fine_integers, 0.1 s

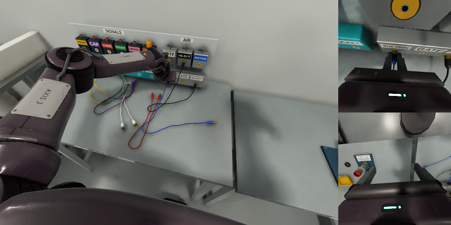R 338 -384 383, 0 0 -100, 0 100 0, 110. L 754 181 58, 62 0 -78, 0 -100 0, 13. Base. Head 14 52. Camera 118 17 584, 60 15 -78, 24 -97 0
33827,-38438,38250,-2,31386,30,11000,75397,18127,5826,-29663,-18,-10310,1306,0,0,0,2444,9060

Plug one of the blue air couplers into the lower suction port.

34577,-38413,38034,-2,31455,27,11000,75365,18309,5678,-29522,-201,-10753,628,88,1,-18,2427,9062
